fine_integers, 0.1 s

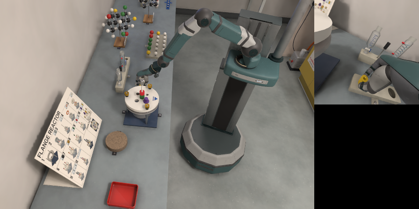R 285 -586 46, 25 -4 -97, 3 -100 5, 8, tips 15 29 125, 15 61 127, 7 44 74. Base. Camera 1362 -127 1173, -64 -20 -74, -35 93 5
28529,-58602,4589,30760,500,3831,843,1481,2886,12465,1541,6080,12654,652,4379,7445,0,0,0

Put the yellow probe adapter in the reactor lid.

28527,-58595,4557,30766,507,3839,0,1583,3782,12208,1641,5238,12286,652,4380,7191,11,0,0
